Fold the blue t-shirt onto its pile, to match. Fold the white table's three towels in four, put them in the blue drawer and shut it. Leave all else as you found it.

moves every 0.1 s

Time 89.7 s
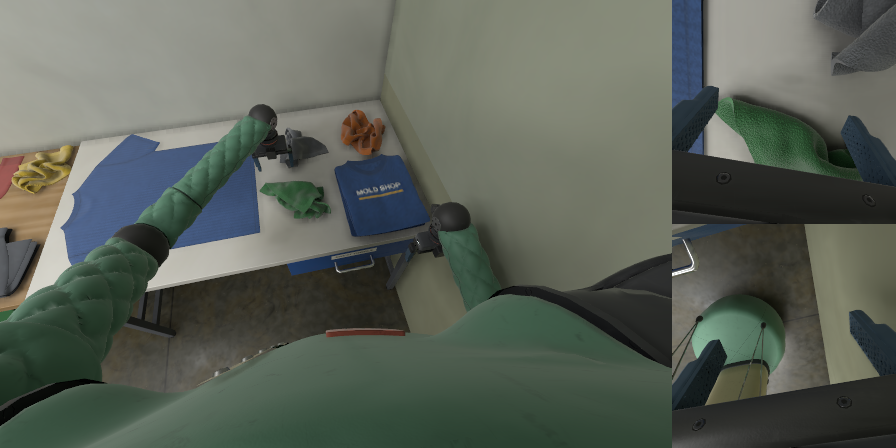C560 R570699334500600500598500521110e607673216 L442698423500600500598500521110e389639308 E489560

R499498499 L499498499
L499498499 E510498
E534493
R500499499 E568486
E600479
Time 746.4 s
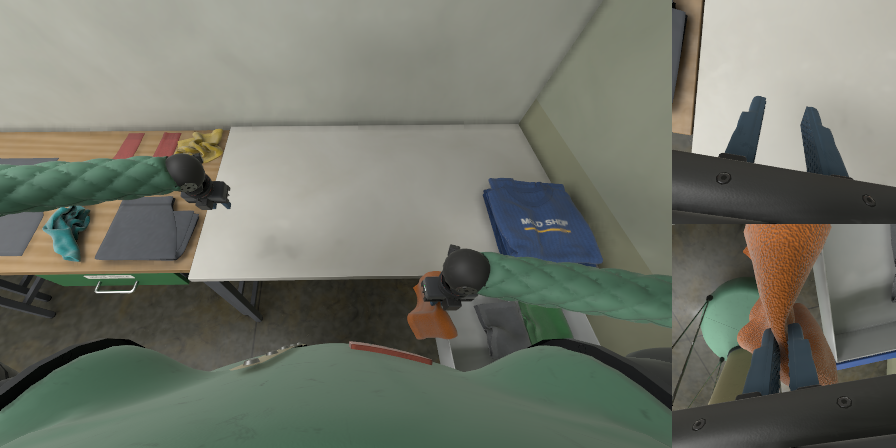C559 R568683297503600500600497500009e683602263 L412672368500597526600500501033e317570285 E500558

R525522487500500502500
R525523489500500502500
R520519492500500502500
R516515495
R508507497
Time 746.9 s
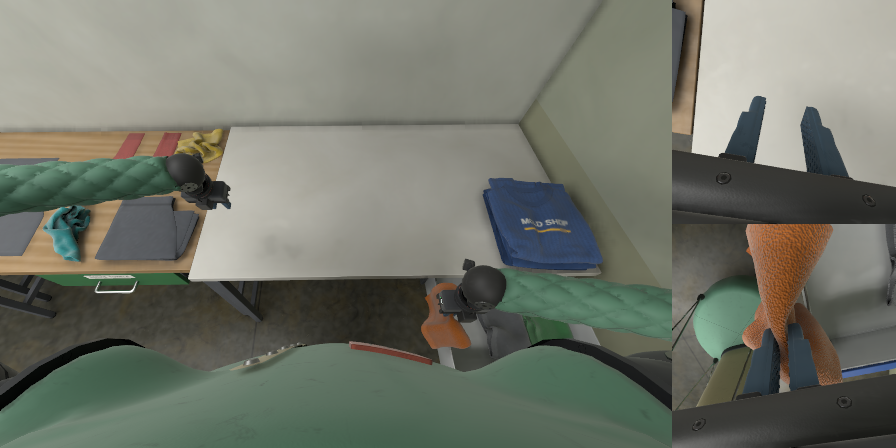C558 R578694294501600500600499500009e688593254 L411672368500597526600500501033e317570286 E500558

hold
hold
R499499499500500501500
hold
hold
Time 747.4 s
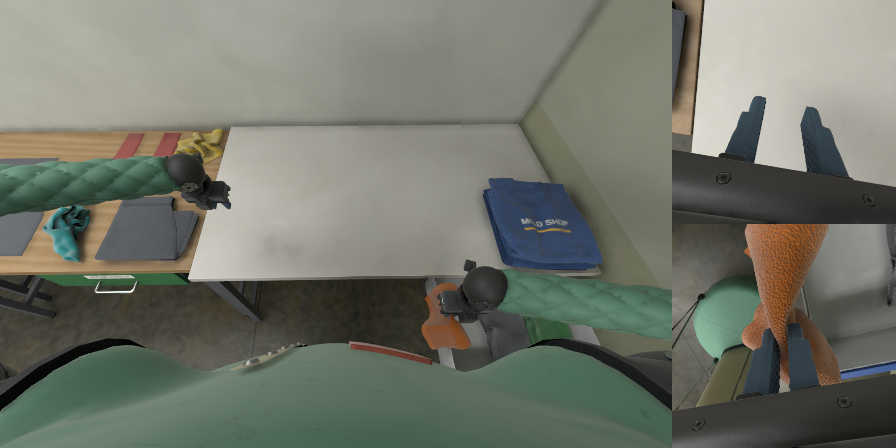C559 R578694294500600500600500500009e688592254 L412672368500597526600500501033e317570286 E500558

hold
hold
R499499499
hold
hold
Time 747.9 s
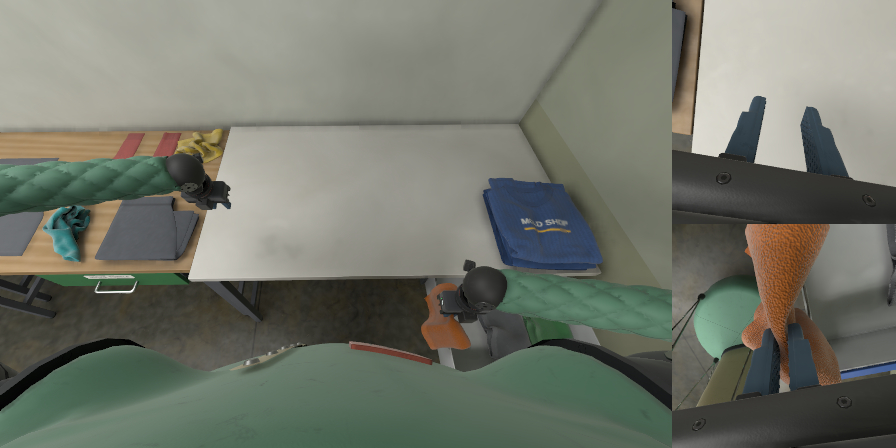C559 R578694294500600500600500500009e688592254 L412672368500597526600500501033e317570286 E500558

hold
hold
hold
hold
hold
hold
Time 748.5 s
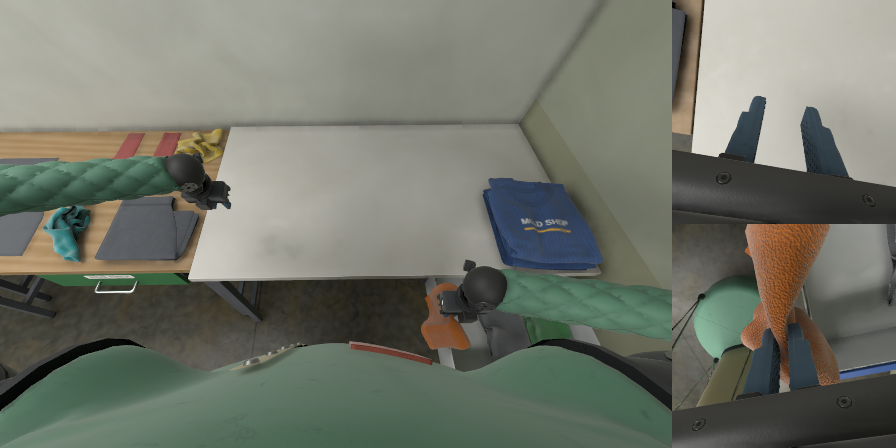C559 R578694294500600500600500500009e688592254 L412672368500597526600500501033e317570286 E500558

hold
hold
R501503498500500501500
R502508498
R504513497500500502500
R506516497501499504500
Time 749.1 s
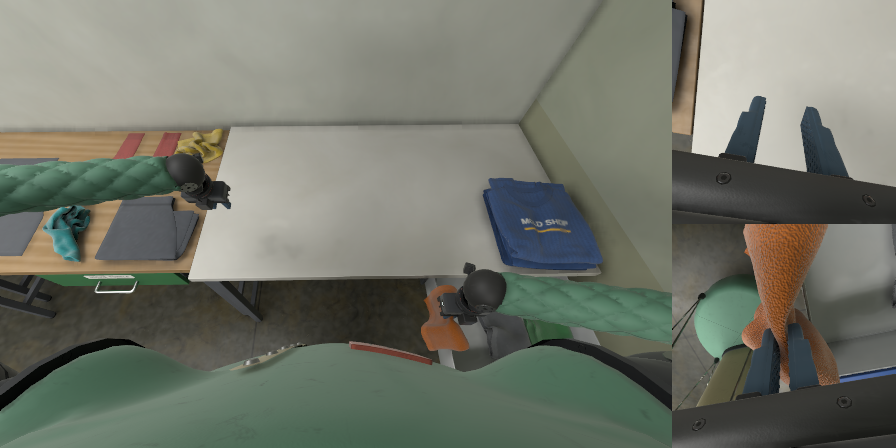C559 R579698293498600500600502500009e688593253 L412672368500597526600500501033e317570286 E500558

R510516498501499505500
R513514499500500506500
R515511499500500507500
R516508499500500508500
R517507499500500508500
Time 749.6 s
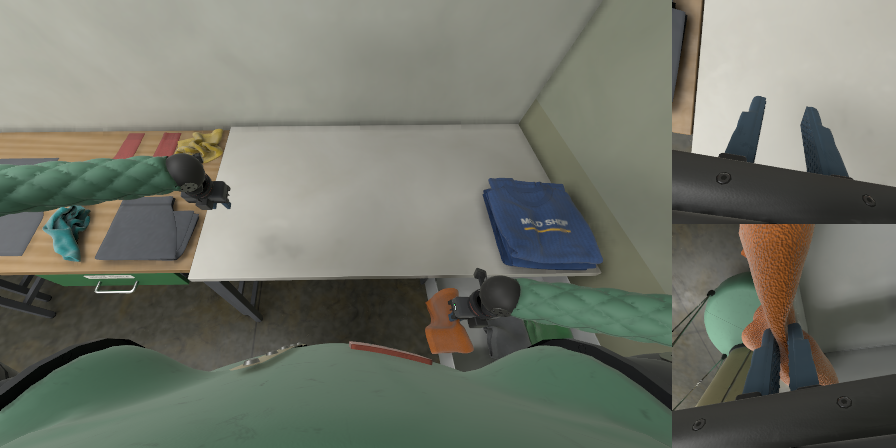C559 R587705293486599500599514501009e691585249 L411672368500597526600500501033e317570286 E500558

R518507499500500508500
R518507499501500508500
R516507499501500508500
R516509499500500507500
R515511499500500507500
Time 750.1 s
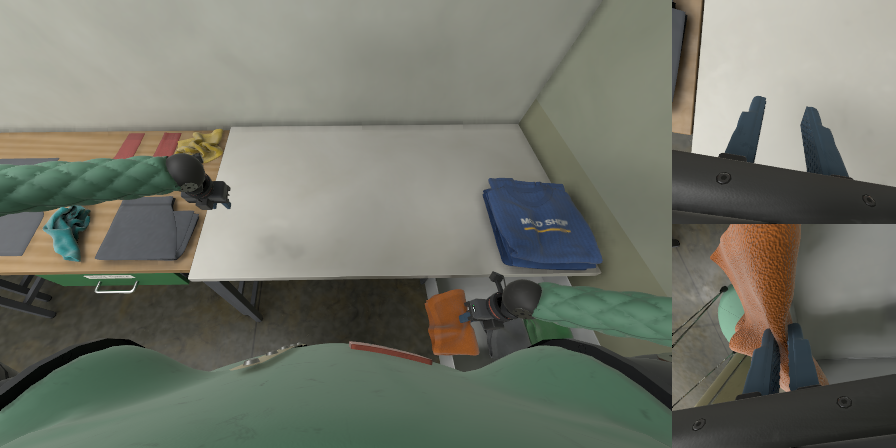C558 R596710293474596500596526501009e693576245 L411672368500597526600500501033e317570286 E500558

R515512500500500507500
R514511499500500507500
R513512499500500507500
R513514499500500507500
R512514499500500506500
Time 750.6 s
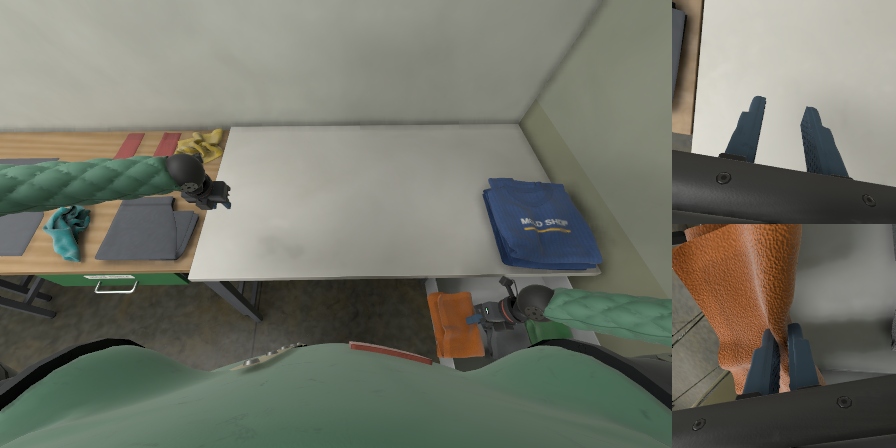C558 R603718293462593500593538501009e694574244 L411672368500597526600500501033e317570286 E500558

R511514499500500506500
R510515499500500505500
R509516499501500505500
R509516499501500504500
R509517499500500504500
